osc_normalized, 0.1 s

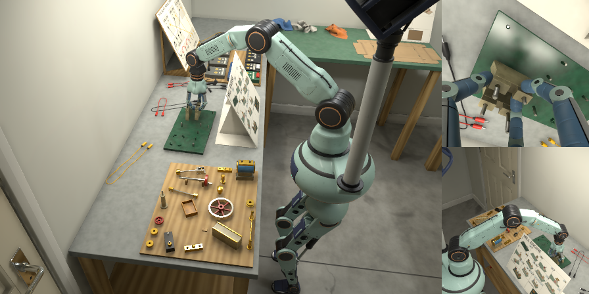R 554 -259 942, 0 2 -100, 3 100 2, 34, tips 0 -43 146, 14 9 146, -13 9 146. Base. Camera 298 1094 1853, 8 -76 -65, -99 -12 3

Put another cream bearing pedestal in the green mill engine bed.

[0.000, 0.000, -0.015, 0.000, 0.000, 0.000, 0.73, 0.000, 0.000, 0.000, 0.000, 0.000, 0.000, 0.000, 0.000, 0.000, 0.000, 0.000, 0.000]
